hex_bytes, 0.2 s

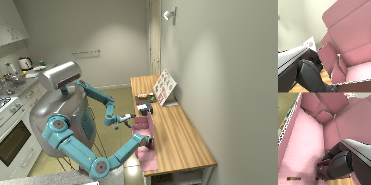R 21 894 674, 19 98 -5, 43 -4 90, 0, tips 15 40 124, 20 52 124, 8 51 124. L -100 830 862, 54 83 10, -68 51 -53, 60, tips 15 -9 125, 21 -85 126, 4 -84 125. Base. Camera 911, -3 52 85, 100 6 0

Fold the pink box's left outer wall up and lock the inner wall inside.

800800800800800800FFF8008008008008008008008008008757798758257C48035FD8008008008077FE7F1800800800800800800
